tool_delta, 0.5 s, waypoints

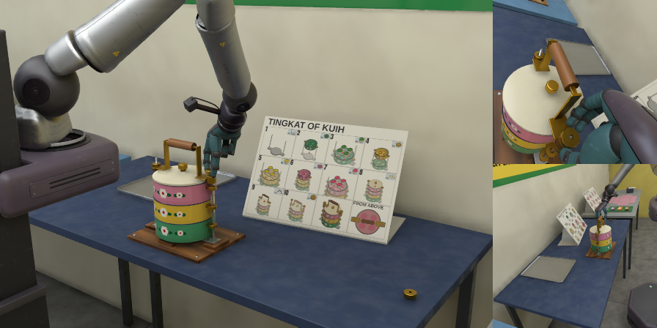R -89 450 1403, -16 99 -4, -21 0 98, 30, tips 15 24 124, 24 69 125, 6 68 125, -10 41 60, -21 40 55. Base. Camera 659, 0 30 95, 100 1 0

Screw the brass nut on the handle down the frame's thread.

R500499500502501489497t500503500i500497500m500498500r500499506l500499504
